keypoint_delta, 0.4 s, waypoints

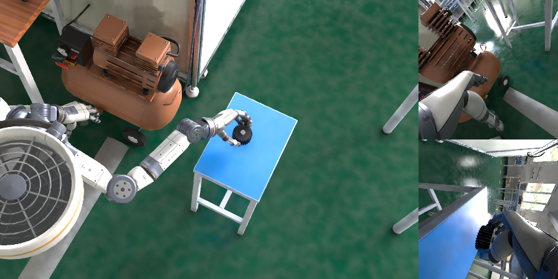R 196 1605 739, 73 64 -23, 29 1 96, 53, tips 16 13 124, 21 80 125, 4 81 125, -13 75 121, -28 76 109. L -330 1766 822, 0 100 0, -83 1 -56, 96, tips 15 12 123, 21 -106 124, 4 -106 125, -13 -107 122, -28 -104 102. Camera 2099, 6 91 41, 100 -6 0

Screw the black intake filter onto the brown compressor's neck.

R472447498478554609450519580t501522496i500487498m500492499r500498500l500500500 L500500500
